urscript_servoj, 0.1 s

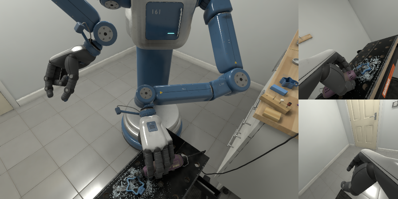R joints -43 139 26 141 -114 94 43, 573 -427 1035, 70 -24 -67, -42 -90 -11, 27, tips 22 32 177, 21 100 178, 9 62 106, -14 57 94, -31 55 85. L joints 53 11 -81 97 -10 -93 90, 762 -103 815, 44 4 -90, -88 -20 -43, 39, tips 23 -37 176, 30 -96 178, 5 -99 178, -18 -98 173, -39 -95 155. Torso joints 353. Camera 1023 -145 1433, -71 7 -70, 7 100 3
servoj([-0.7445, 2.4235, 0.4476, 2.4595, -1.9828, 1.6402, 0.7472]) # right
rq_move(205) # right
set_thumb([0.022, 0.032, 0.177]) # right
set_index([0.021, 0.100, 0.178]) # right
set_middle([0.009, 0.062, 0.106]) # right
set_ring([-0.014, 0.057, 0.094]) # right
set_little([-0.031, 0.055, 0.085]) # right
servoj([0.9165, 0.1936, -1.4160, 1.6885, -0.1691, -1.6174, 1.5716]) # left
rq_move(182) # left
set_thumb([0.023, -0.037, 0.176]) # left
set_index([0.030, -0.096, 0.178]) # left
set_middle([0.005, -0.099, 0.178]) # left
set_ring([-0.018, -0.098, 0.173]) # left
set_little([-0.039, -0.095, 0.155]) # left
set_torso([0.353])

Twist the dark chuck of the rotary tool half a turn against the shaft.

servoj([-0.7482, 2.4162, 0.4693, 2.4508, -1.9601, 1.6481, 0.7400]) # right
set_index([0.022, 0.100, 0.178]) # right
set_little([-0.030, 0.055, 0.085]) # right
servoj([0.9133, 0.2017, -1.4127, 1.7000, -0.1708, -1.6092, 1.5794]) # left
rq_move(210) # left
set_thumb([0.022, -0.063, 0.169]) # left
set_index([0.029, -0.083, 0.175]) # left
set_middle([0.006, -0.090, 0.176]) # left
set_ring([-0.017, -0.095, 0.172]) # left
